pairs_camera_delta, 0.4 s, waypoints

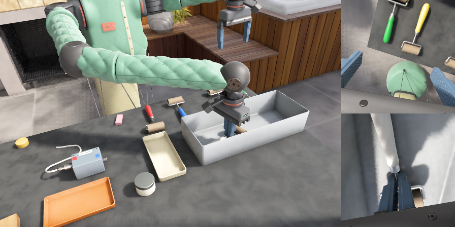R 192 67 853, 6 81 58, -58 -44 68, 4. L 240 -275 993, 7 82 57, -88 32 -35, 110. Camera 1390, -7 -82 -57

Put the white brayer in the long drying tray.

R: position x=+2 y=+9 z=+6 rotation rx=-0.1 ry=+0.0 rz=-0.1 grip=-3 | L: position x=+0 y=+0 z=+0 rotation rx=+0.0 ry=+0.0 rz=-0.1
